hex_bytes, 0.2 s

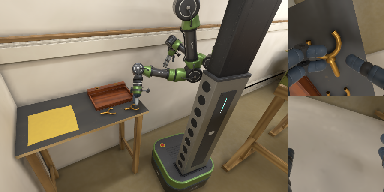R 272 568 1378, -6 99 10, -61 4 -79, 126, tips 0 -75 146, 12 74 147, -12 74 147. L -12 660 847, -4 100 1, 9 1 -100, 25, tips 0 22 130, 12 -20 130, -12 -20 130. Base. Camera 1526, 4 57 82, 100 -7 0

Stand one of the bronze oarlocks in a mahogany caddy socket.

8008008008008008000008008008008008008008008008007F78058F1800800800CC6800800800800800800800800800800800800
